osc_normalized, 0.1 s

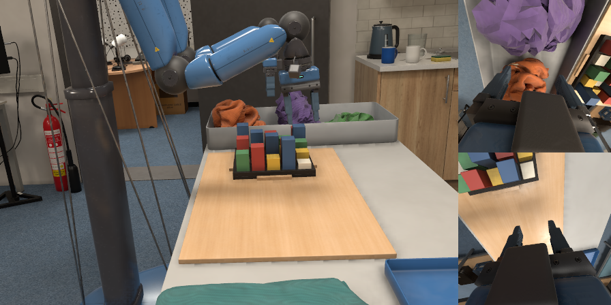R 511 -239 209, 9 0 -100, 100 0 9, 55. L 454 282 185, 0 0 -100, 0 -100 0, 94. Base. Camera 382 -1309 480, -6 95 -32, 100 4 -6

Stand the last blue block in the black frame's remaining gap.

done
